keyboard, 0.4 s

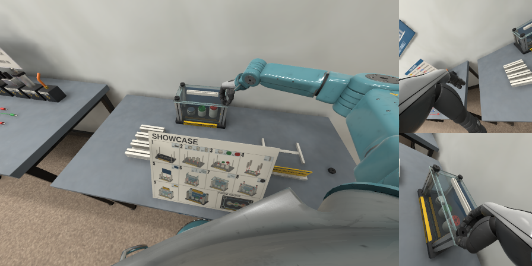R 131 428 535, 0 100 0, -43 0 90, 19, tips 16 30 123, 23 65 125, 6 64 124. L -479 177 142, 0 100 0, 34 0 -94, 96, tips 15 12 123, 21 -106 124, 4 -106 125. Base. Head -20 52. Camera 1390, 0 79 62, 100 0 0

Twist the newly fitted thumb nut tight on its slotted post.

R> f1 s1 e25 x16 thumb -2 -3 3 index 0 1 1 middle 0 1 1
